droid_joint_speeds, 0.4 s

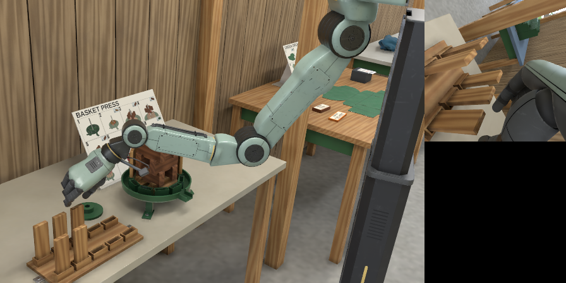R joints -28 27 75 9 -56 -58, 709 354 169, 51 -15 -85, 29 96 0, 26, tips 20 24 149, 20 87 150, 8 52 90, -13 49 80. Torso joints 749. Base. Camera -31 1373 930, 29 -86 -41, -93 -35 8

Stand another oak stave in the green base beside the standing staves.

[-0.01, -0.01, -0.14, 0.01, 0.15, -0.02, 0.77, 0.000, 0.000, 0.000, 0.000, 0.000, 0.000, 0.000, 0.000, 0.000, 0.000, 0.000, 0.000, 0.000, 0.000, 0.000, 0.000]
